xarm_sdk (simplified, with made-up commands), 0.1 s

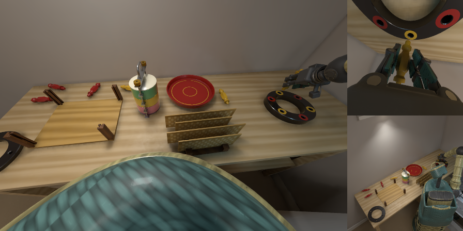R 859 -168 114, 68 18 -71, -26 96 -1, 31. Base. Head 35 52. Camera 112 43 473, 50 35 -79, 57 -82 0
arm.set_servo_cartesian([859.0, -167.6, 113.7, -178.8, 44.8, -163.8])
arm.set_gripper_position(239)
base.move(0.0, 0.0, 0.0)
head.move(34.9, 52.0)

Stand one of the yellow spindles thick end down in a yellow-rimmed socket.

arm.set_servo_cartesian([858.8, -165.7, 107.4, -179.1, 45.3, -164.0])
arm.set_gripper_position(1)
